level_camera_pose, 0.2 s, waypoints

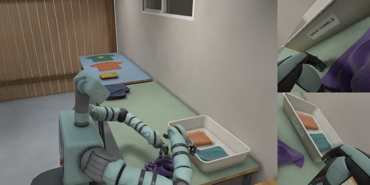R 230 767 976, -1 100 0, 81 0 59, 54, tips 13 6 104, 18 73 105, 4 73 105. L 131 926 1179, -2 100 -3, -60 -4 -80, 54, tips 13 -6 105, 18 -73 105, 3 -72 105. Base. Camera 939, -1 38 92, 100 3 0
R558692494499600500581500559054t500500500i500500500m500500500 L533731545498600497440496420054t500500500i500500500m500500500 B500500500

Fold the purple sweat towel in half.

Rt500499500 L533732545497600497440496420046t500496500i500505500m500505500
